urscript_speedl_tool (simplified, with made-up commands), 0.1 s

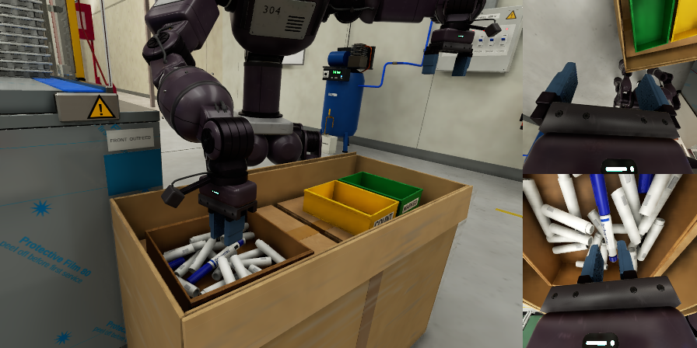R -49 271 464, 0 100 -1, -78 1 63, 25. L 517 -49 866, 0 100 0, -97 0 -23, 94. Camera 754, 2 32 95, 100 -6 0

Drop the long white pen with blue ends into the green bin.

right: speedl(in_tool([-0.005, -0.005, 0.062, 0.02, -0.04, 0.00]), a=5)
right: rq_move(187)
left: speedl(in_tool([-0.001, -0.002, 0.000, 0.00, 0.00, 0.00]), a=5)
left: rq_move(0)
